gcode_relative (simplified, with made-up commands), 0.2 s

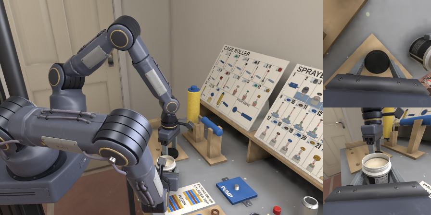R 448 -13 836, 17 95 -25, 99 -17 0, 69. L 468 118 823, 0 0 -100, -48 -87 1, 71. Base. Camera 441 -776 1424, 0 92 -40, 100 -1 -3

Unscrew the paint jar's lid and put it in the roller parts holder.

T1 G91 G1 X0.0 Y-0.1 Z-0.3 A0.0 B0.0 C0.0 S99.9
T2 G91 G1 X0.4 Y0.3 Z-0.1 A0.0 B0.0 C0.0 S86.0
